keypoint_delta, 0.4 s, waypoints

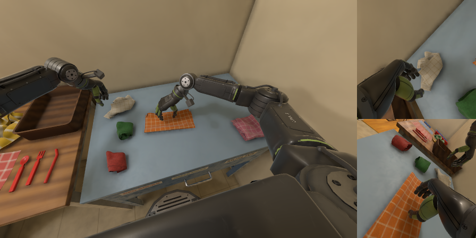R -56 508 408, 0 100 -1, -98 0 -20, 48, tips 15 15 125, 21 78 126, 4 78 126, -12 78 121, -28 81 109. L -375 432 452, 1 99 -15, 9 -15 -98, 37, tips 15 -20 124, 21 -73 125, 4 -73 125, -13 -74 122, -27 -75 110. Base. Head -15 52. Camera 1375, 0 79 61, 100 0 0

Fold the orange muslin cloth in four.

R503530501496500499504500501t500500500i500500500m500500500r500500500l500500500 L500500500499501504500500495t500500500i500500500m500500500r500500500l500500500 B500500500 E500500
